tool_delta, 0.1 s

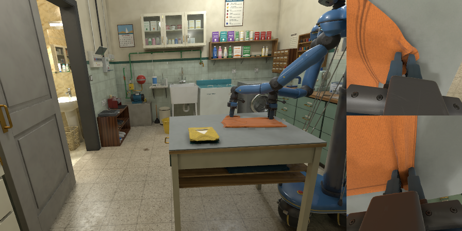R 781 464 1462, -1 100 0, 6 0 100, 17. L 492 463 1567, -11 99 1, 6 0 100, 12. Base. Camera 1298, -1 27 96, 100 5 0

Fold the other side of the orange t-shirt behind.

R500498501500500500495 L499498502500500500494 B500500500
